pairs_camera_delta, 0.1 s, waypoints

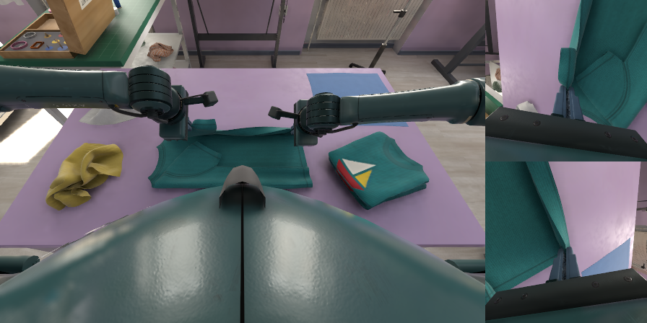R 158 -95 598, 0 0 100, 0 -100 0, 3. L -147 -95 527, 0 8 100, 0 100 -8, 3. Base. Head 0 57. Camera 1311, 0 -54 -84

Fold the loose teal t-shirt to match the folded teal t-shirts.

R: position x=+0 y=+7 z=-1 rotation rx=+5.4 ry=+0.4 rz=+0.3 grip=-1 | L: position x=+0 y=+29 z=-3 rotation rx=+4.3 ry=-0.4 rz=+0.3 grip=-2 | base forward=+1 left=+0 turn_left=+0.0 | head pan=+0.0 tilt=-0.5
